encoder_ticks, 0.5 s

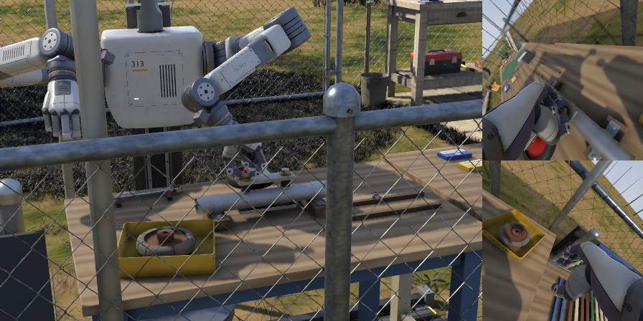R joints 99 47 -80 101 -111 82 -127, 608 -206 223, 0 0 -100, 100 0 0, 45, tips 15 17 124, 24 76 126, 6 77 125, -10 40 66, -21 39 59. L joints 113 21 -123 91 87 -94 137, 585 177 102, 1 0 -100, -29 -96 0, 4, tips 18 -32 106, 18 -59 108, 7 -44 69, -10 -40 62, -21 -39 56. Torso joints 594. Base. Camera 2090 -86 651, -94 16 -31, 17 98 -2
3170,2588,1134,3196,786,2986,608,45,15,17,124,24,76,126,6,77,125,-10,40,66,-21,39,59,3336,2282,654,3081,3034,979,3610,4,18,-32,106,18,-59,108,7,-44,69,-10,-40,62,-21,-39,56,594,0,0,2048

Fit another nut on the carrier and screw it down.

3169,2589,1134,3197,785,2984,608,45,15,17,124,24,76,126,6,77,125,-10,40,65,-21,39,58,3391,2506,617,3290,2797,1403,2978,0,18,-39,104,19,-52,105,7,-44,65,-10,-40,58,-21,-40,53,595,0,0,2048
